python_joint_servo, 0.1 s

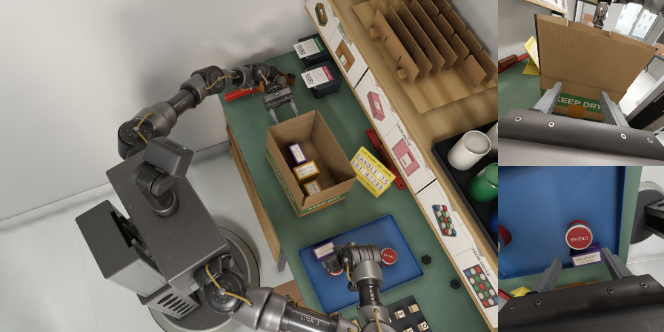R joints 101 58 -116 122 -62 0 -108, 433 -325 97, 4 20 -98, -98 19 0, 76. L joints 72 27 -132 36 83 71 -49, 592 183 138, -18 -95 -24, -98 18 0, 70. Torso joints 690. Base. Camera 60 -424 1535, 20 35 -91, 84 -55 -3
right.servo_j([1.765, 1.010, -2.017, 2.123, -1.078, 0.007, -1.876])
right.gripper.move(0.076)
left.servo_j([1.250, 0.464, -2.299, 0.621, 1.442, 1.231, -0.849])
left.gripper.move(0.070)
torso.move(0.690)
base.move(0.000, 0.000, 0.000)

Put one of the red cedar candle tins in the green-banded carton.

right.servo_j([1.689, 1.000, -2.029, 2.083, -1.028, -0.044, -1.920])
left.servo_j([1.250, 0.463, -2.295, 0.620, 1.437, 1.234, -0.852])
